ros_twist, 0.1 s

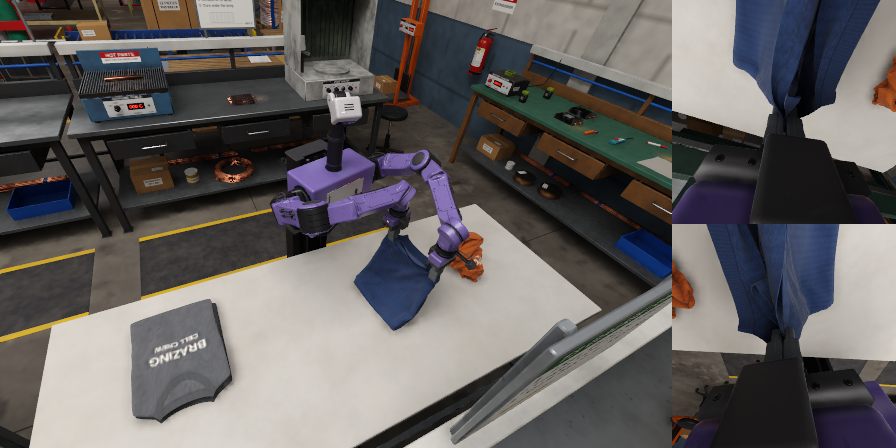R 374 35 1068, 2 5 -100, -7 -100 -5, 6. L 585 18 1053, 0 0 -100, 7 100 0, 8. Base. Camera 847 -749 1909, -53 52 -67, 66 75 7

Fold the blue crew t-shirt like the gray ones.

right_twist: {linear: {x: -0.001, y: -0.010, z: 0.007}, angular: {x: 0.00, y: 0.00, z: 0.00}}
right_gripper: {position: 0.007}
left_twist: {linear: {x: 0.002, y: 0.001, z: 0.008}, angular: {x: 0.00, y: 0.00, z: 0.00}}
left_gripper: {position: 0.007}
cmd_vel: {linear: {x: 0.000, y: 0.000}, angular: {z: 0.00}}
